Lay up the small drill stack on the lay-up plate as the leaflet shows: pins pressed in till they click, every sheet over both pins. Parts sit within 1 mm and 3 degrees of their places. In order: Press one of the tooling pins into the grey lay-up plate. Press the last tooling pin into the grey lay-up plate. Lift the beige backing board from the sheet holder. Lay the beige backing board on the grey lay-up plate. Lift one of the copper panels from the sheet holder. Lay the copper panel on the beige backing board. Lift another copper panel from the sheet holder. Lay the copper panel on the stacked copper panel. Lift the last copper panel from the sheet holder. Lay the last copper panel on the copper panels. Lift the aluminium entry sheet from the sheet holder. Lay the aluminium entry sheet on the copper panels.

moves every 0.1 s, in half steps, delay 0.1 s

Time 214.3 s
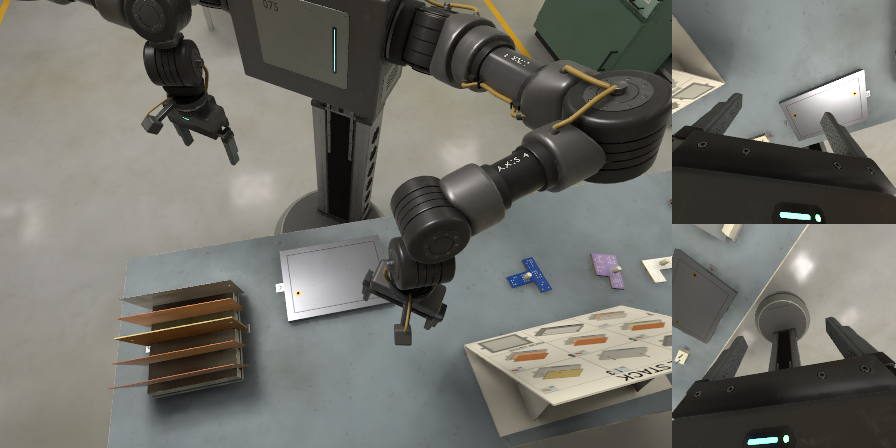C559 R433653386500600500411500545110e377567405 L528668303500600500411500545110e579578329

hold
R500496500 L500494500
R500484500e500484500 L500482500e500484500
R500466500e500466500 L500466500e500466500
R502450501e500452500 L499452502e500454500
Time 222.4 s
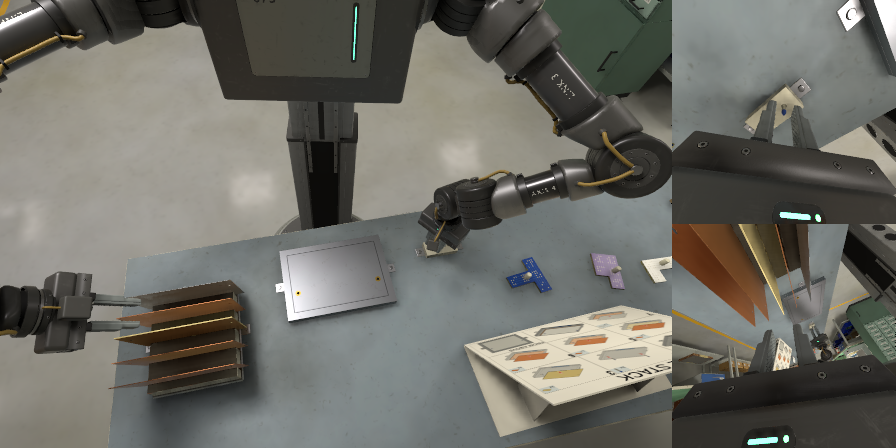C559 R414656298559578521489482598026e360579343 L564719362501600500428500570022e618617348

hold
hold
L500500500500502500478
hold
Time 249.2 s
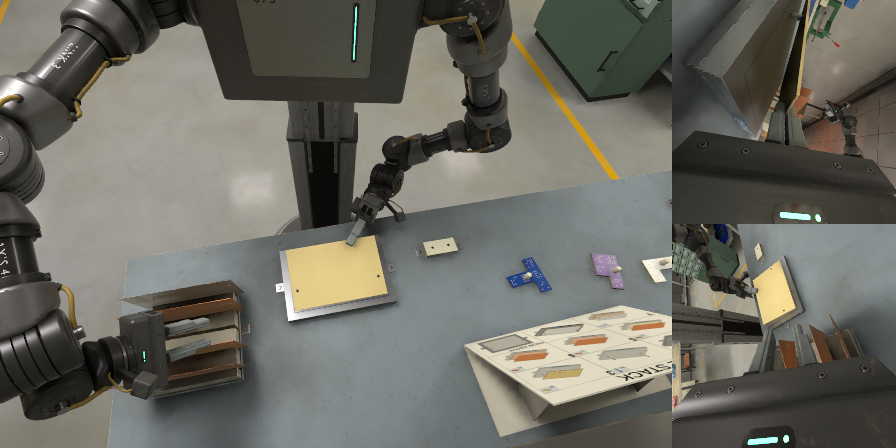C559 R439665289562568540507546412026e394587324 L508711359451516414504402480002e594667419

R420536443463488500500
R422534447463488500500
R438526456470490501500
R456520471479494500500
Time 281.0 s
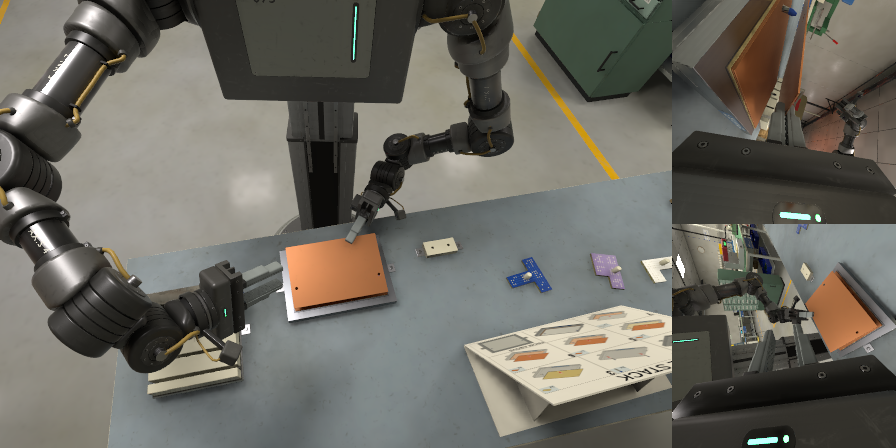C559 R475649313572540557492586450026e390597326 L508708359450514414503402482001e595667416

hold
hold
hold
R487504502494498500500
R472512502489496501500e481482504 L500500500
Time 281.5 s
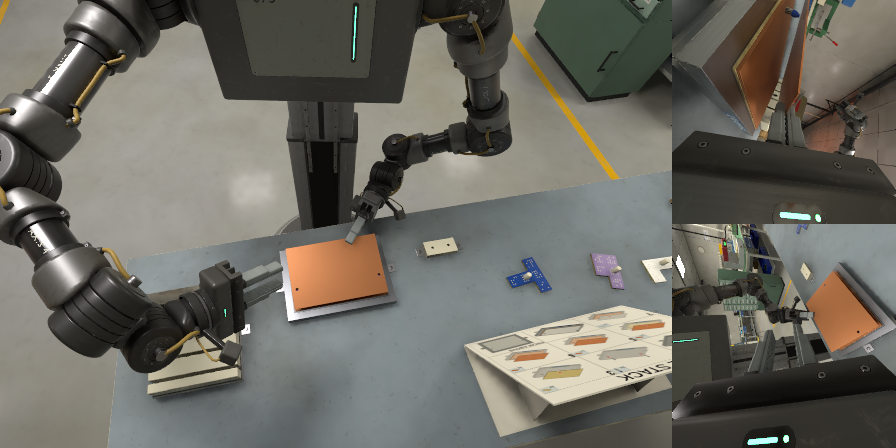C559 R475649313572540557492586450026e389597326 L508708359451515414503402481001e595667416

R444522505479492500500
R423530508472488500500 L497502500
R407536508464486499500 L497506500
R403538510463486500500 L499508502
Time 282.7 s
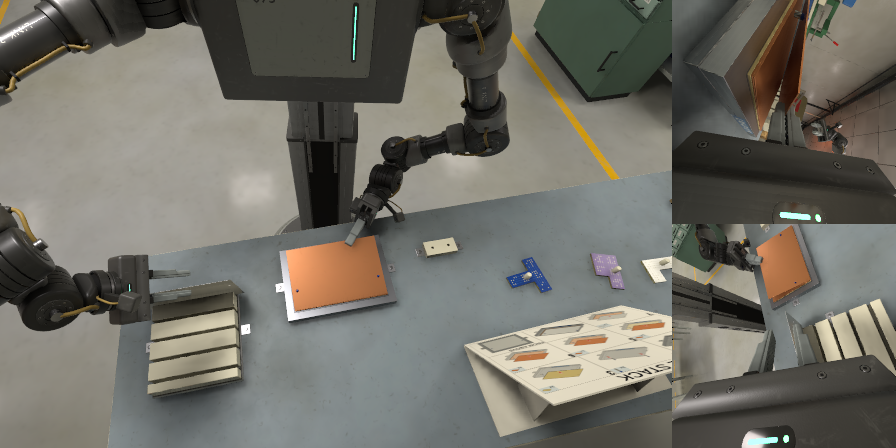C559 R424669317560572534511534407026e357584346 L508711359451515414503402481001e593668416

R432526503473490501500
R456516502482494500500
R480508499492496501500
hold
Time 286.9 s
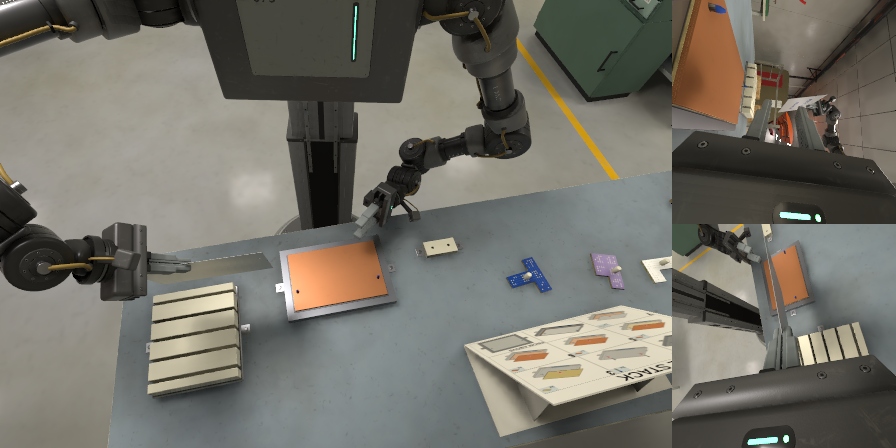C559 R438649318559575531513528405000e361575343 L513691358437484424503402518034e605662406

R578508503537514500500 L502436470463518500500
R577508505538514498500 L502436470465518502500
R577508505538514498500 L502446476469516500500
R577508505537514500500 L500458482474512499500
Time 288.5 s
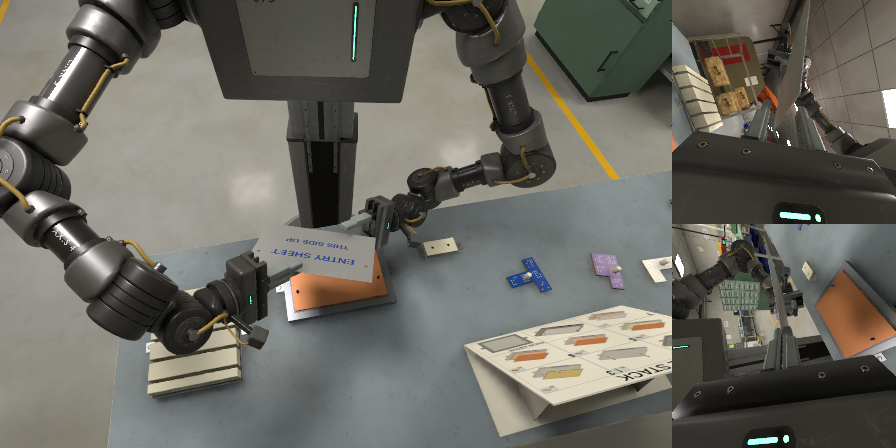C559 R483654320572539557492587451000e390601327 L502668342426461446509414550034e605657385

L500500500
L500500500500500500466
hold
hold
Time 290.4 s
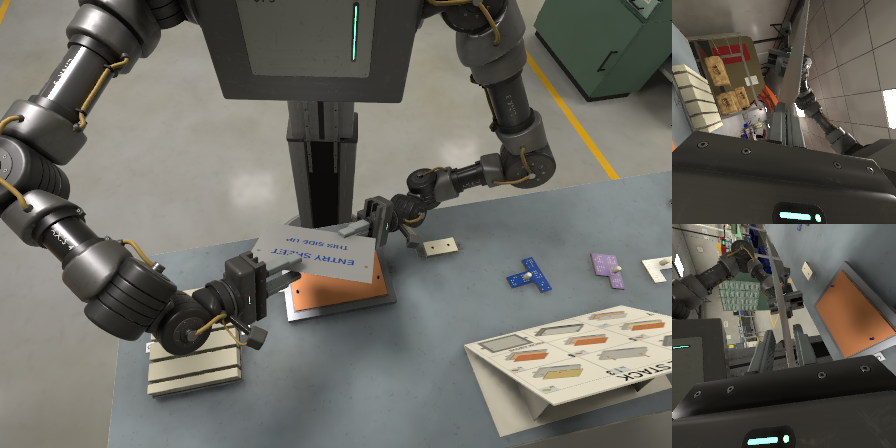C559 R482653319572540557492586451026e390600327 L502668342426461446509414550000e605658385

R464478472 L502518510510496501500
R471484478 L504534517521490500500
R482490487 L508546522528486500500
L508554528534484500500
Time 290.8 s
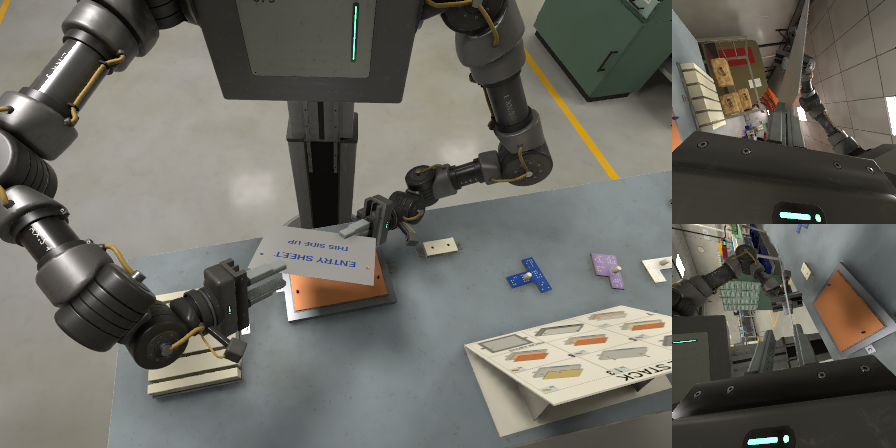C559 R475649313572540557492586451026e389595326 L503673344428467438506409541000e604660391

L510558529536484501500e487520549
Re498492499 L511562530537482500500e486518551
L510562529537482500500e484516550
L510560529537484500500
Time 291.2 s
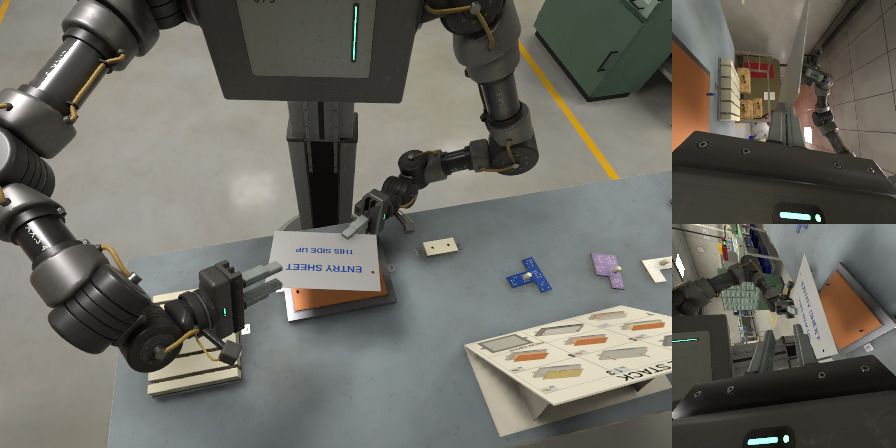C559 R475649313572540557492586450026e389594326 L505685350436484424503402518000e602663401

L510562532537484500500
L510562532536482501500
L508560531533484502500
L508554525526488501500
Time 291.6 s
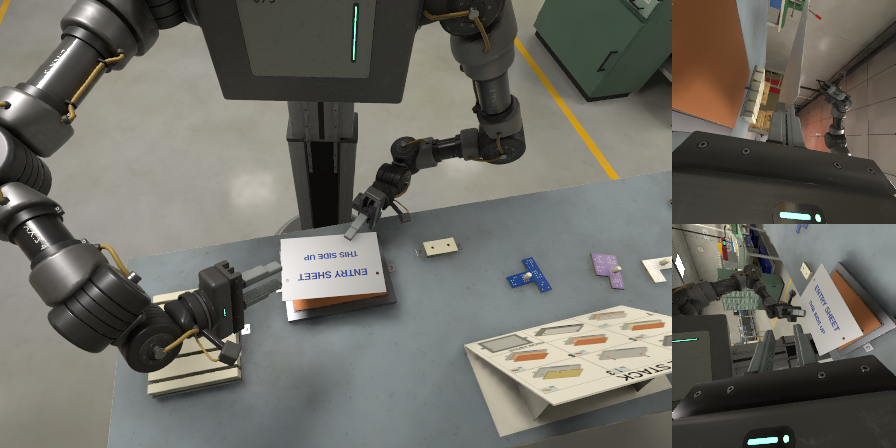C559 R475649313572540557492586450026e389594326 L507698356446505416503400492000e598666412

L506546515517492499500
L503536505508496499500
L502526501e490506497
L500514500
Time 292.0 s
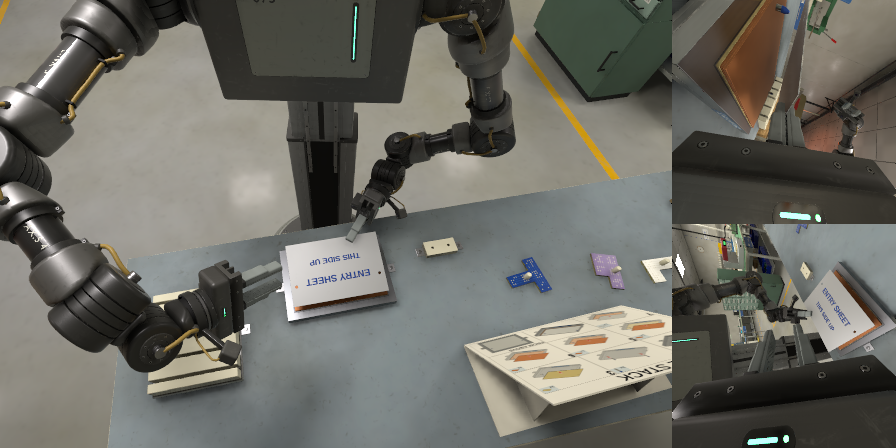C559 R475649313572540557492586450026e389594326 L508706359450514414504402482000e596667415

hold
R500498500 L498500499
hold
hold
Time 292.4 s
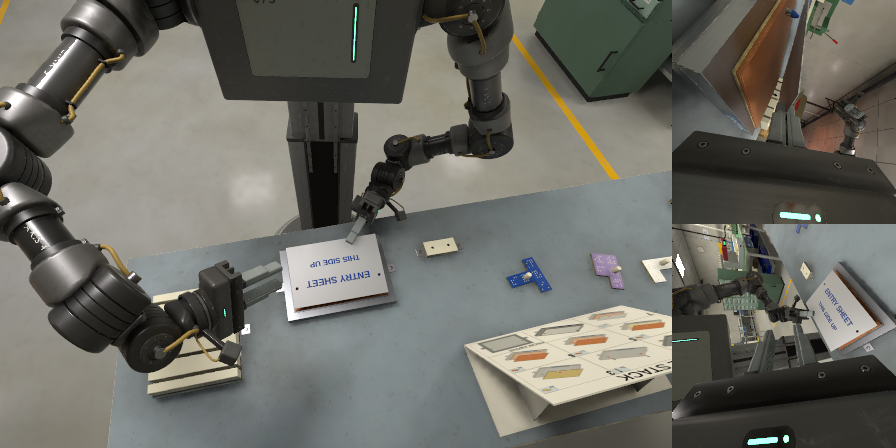C559 R475649313572540557492586450026e389594326 L508708359450514415504402482000e595667414

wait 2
L500500500
L500504500
L500506500
L499508502
L499508502
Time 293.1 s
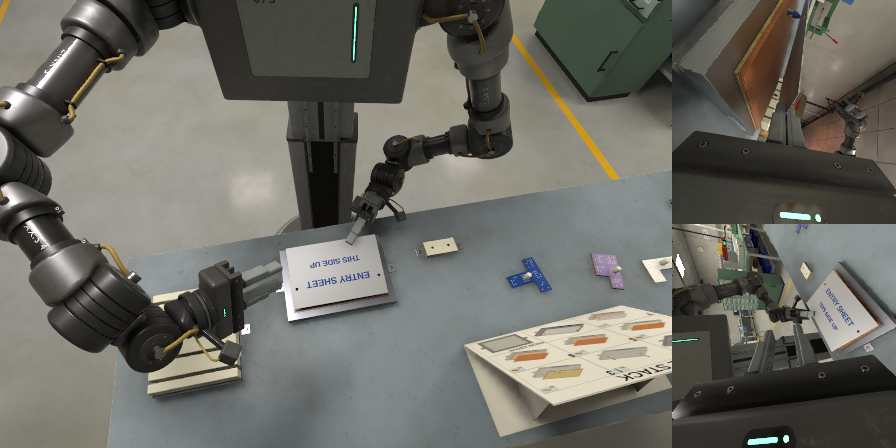C559 R475649313572540557492586450026e389594326 L508709359450514415503402482000e594668414

L500508500
L500508500
L500506500
L500504500
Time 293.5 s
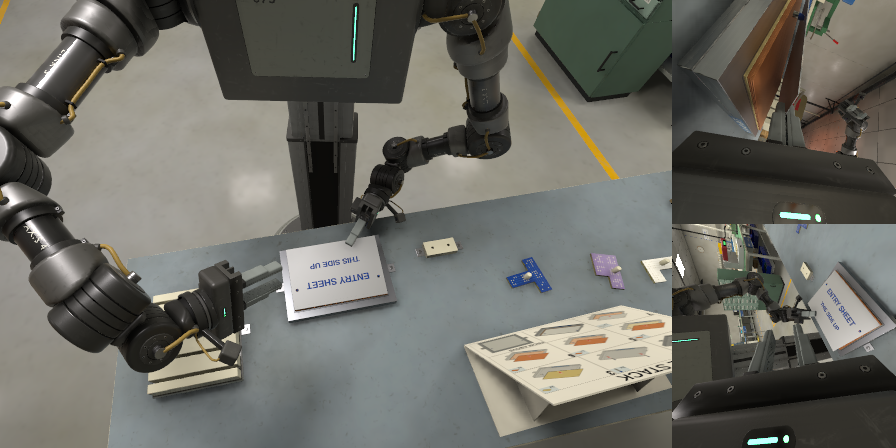C559 R475649313572540557492586451026e389594326 L508710359450514415504402482000e594668414

hold
hold
L498500499502500501500
hold
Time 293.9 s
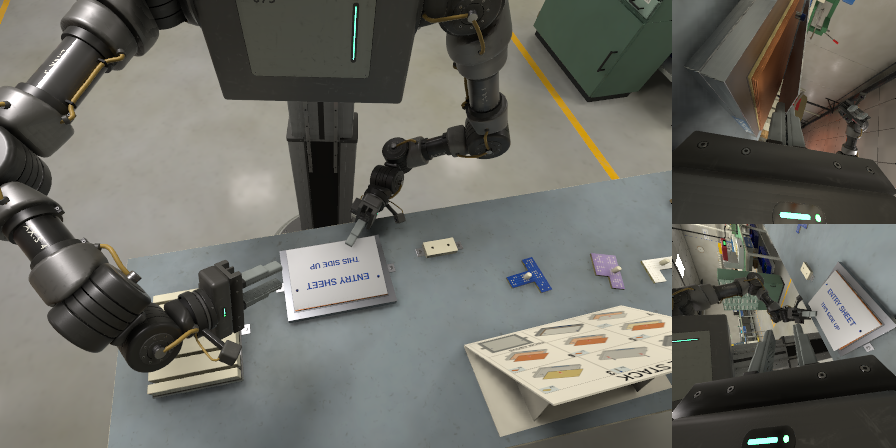C559 R475649313572540557492586450026e389594326 L508711359450514414504402482000e594668414

hold
L500500500500500500521
hold
hold
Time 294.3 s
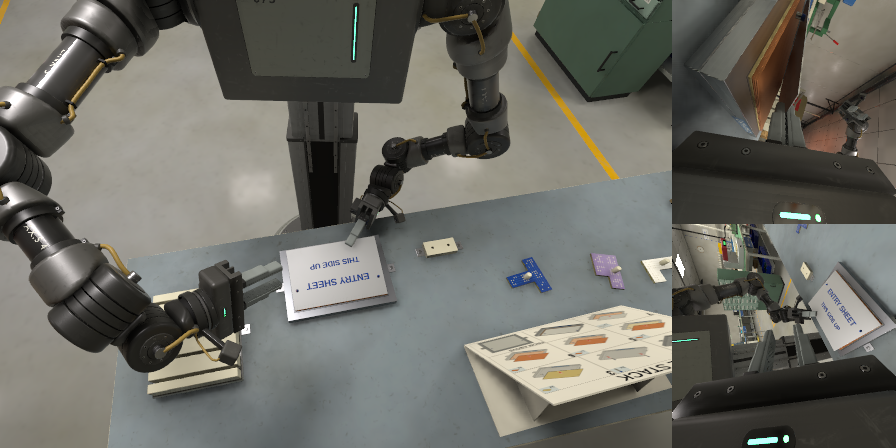C559 R475649313572540557492586451026e389594326 L508711359450514414504402482016e593668415

hold
L500500503
L504500508
L510500516
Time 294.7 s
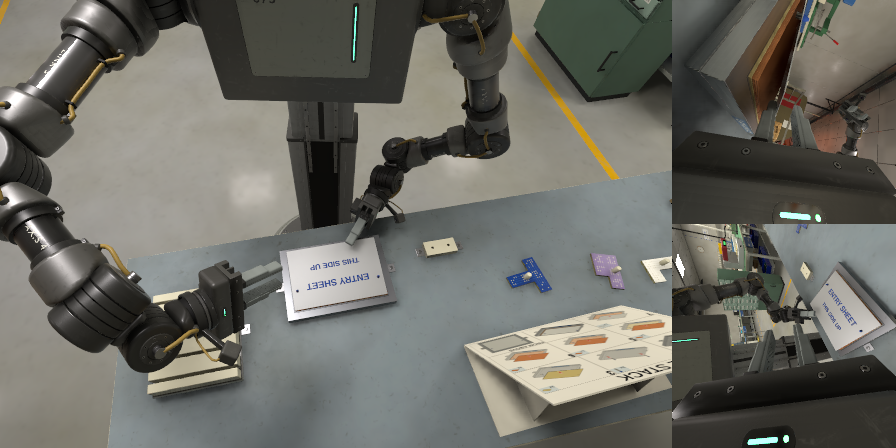C559 R475649313572540557492586451026e389594326 L508711359450514414504402482022e594668415

L516500527
L518496534
L520490535
L518468528
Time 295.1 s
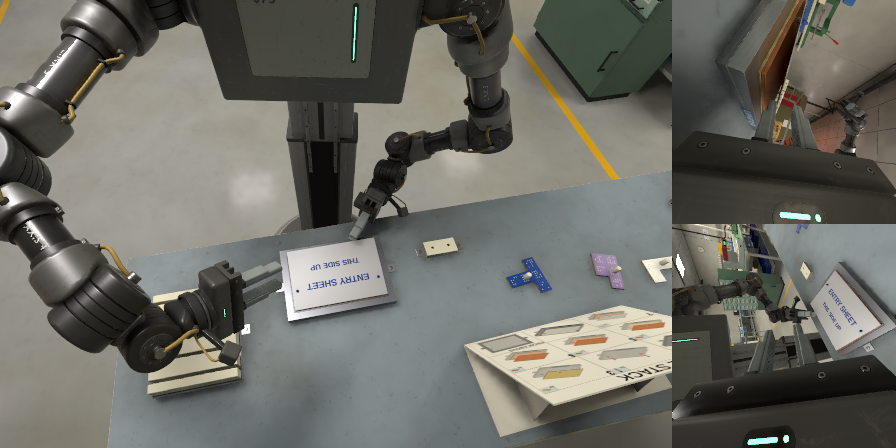C559 R475649313572540557492586451026e389594326 L511710365450514414504402482022e596666419

L512440520e533482502
L506410508500500500539e536478494
L502392501e536478494
L500390500e531480500
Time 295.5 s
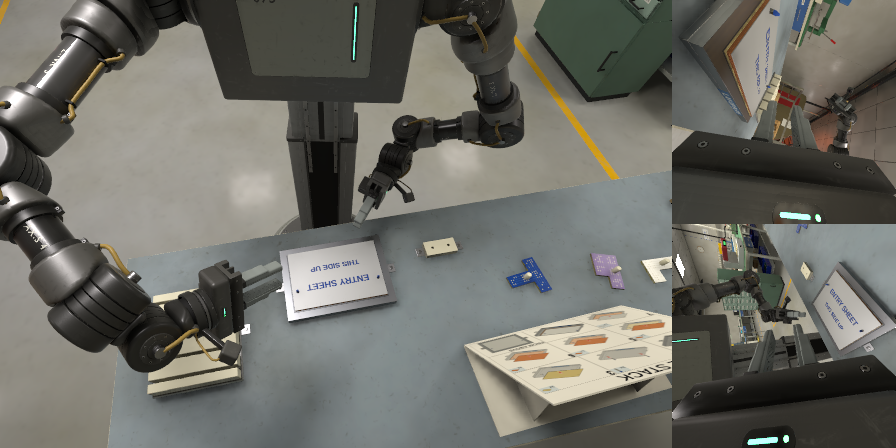C559 R475649313572540557492586451026e389594326 L513694368450515415503402481028e604662419

L500402500e523486504
L500428500e513490503
L500458500
L499482502
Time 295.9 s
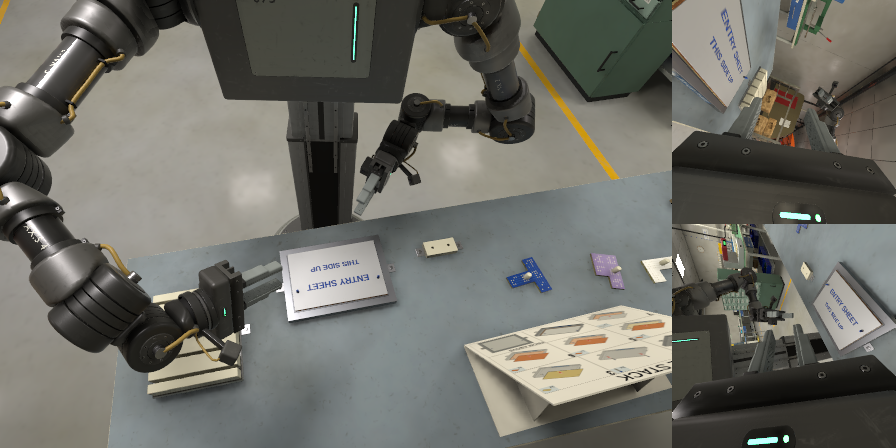C559 R475649313572540557492586450026e389594326 L513679368450515415503402481061e607660419

hold
L498498499
hold
hold
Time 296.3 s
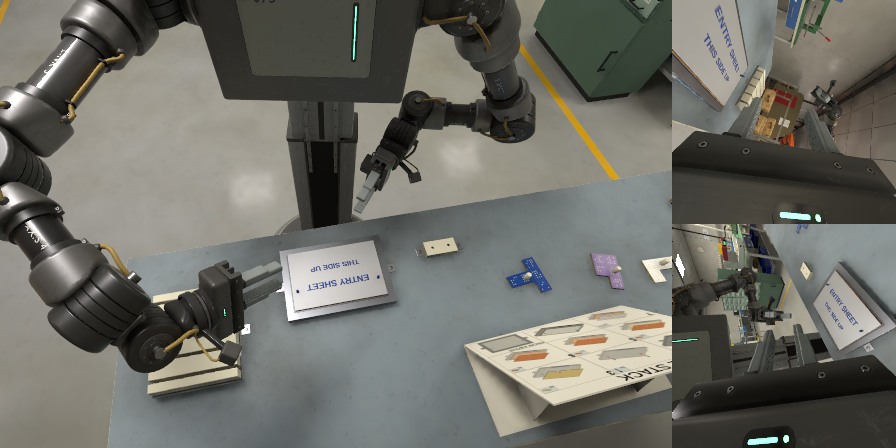C559 R475649313572540557492586451026e389594326 L513678368450514414504402481061e607660419

hold
hold
hold
hold
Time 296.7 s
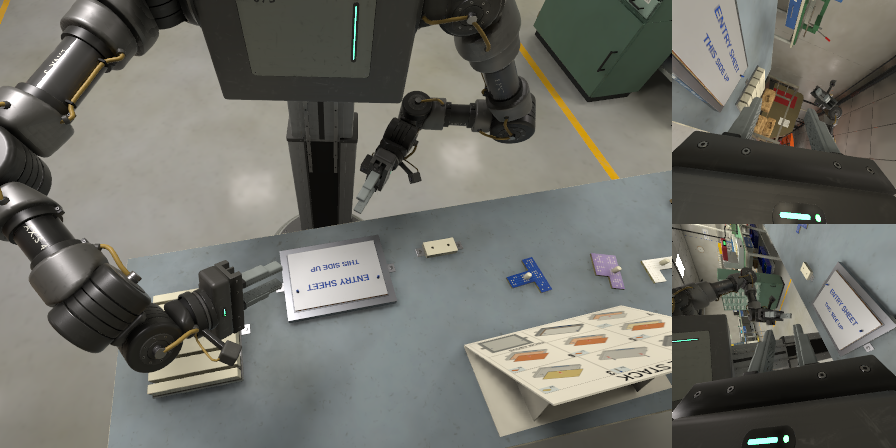C559 R475649313572540557492586451026e389594326 L513678368450514414504402481061e607660419

hold
hold
hold
hold
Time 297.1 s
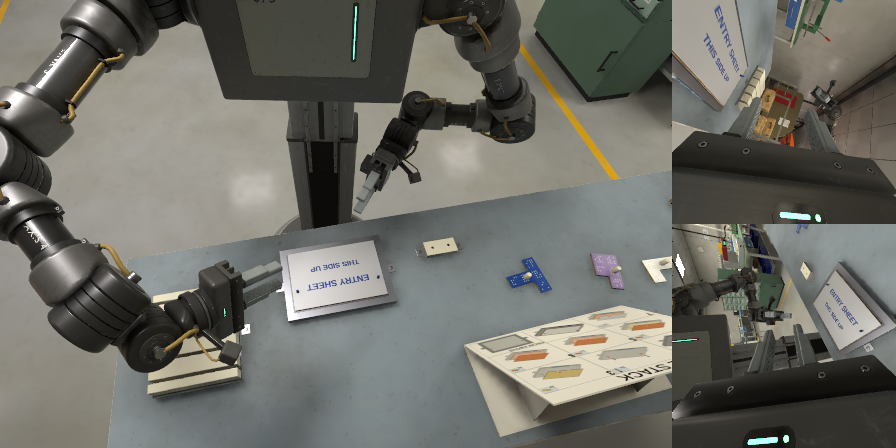C559 R475649313572540557492586451026e389594326 L513678368450514414504402481061e607660419

done
